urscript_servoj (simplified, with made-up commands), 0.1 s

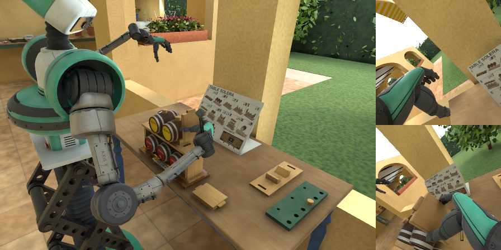R joints -13 35 7 116 99 -47 17, 417 -164 268, 1 96 -26, 100 -1 -1, 85, tips 15 -2 125, 24 98 126, 6 98 125, -10 42 56, -22 42 51. L joints 57 57 -32 106 36 -73 34, 601 327 460, 42 14 -90, -90 -5 -43, 81, tips 15 1 125, 21 -95 126, 4 -95 126, -13 -95 122, -27 -95 107. Torso joints 348. Base. Camera -155 -848 712, 56 70 -44, 79 -62 2
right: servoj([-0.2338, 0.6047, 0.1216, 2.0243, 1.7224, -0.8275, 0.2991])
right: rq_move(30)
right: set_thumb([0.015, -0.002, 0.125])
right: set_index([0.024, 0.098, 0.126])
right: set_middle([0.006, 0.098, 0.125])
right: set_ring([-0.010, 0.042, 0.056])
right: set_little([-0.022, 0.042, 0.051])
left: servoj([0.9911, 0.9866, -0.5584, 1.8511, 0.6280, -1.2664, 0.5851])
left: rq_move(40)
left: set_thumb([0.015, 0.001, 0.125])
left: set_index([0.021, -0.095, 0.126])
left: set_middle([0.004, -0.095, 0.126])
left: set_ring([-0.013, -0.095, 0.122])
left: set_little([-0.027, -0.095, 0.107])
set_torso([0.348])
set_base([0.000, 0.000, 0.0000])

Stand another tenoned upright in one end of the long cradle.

right: servoj([-0.2244, 0.5120, 0.0762, 1.9834, 1.7804, -0.8223, 0.2207])
right: rq_move(70)
right: set_thumb([0.016, 0.031, 0.124])
right: set_index([0.023, 0.081, 0.128])
right: set_middle([0.006, 0.083, 0.125])
right: set_ring([-0.011, 0.042, 0.056])
right: set_little([-0.022, 0.041, 0.051])
left: servoj([0.9908, 0.9870, -0.5581, 1.8523, 0.6283, -1.2666, 0.5857])
left: set_ring([-0.013, -0.096, 0.122])
left: set_little([-0.027, -0.095, 0.108])
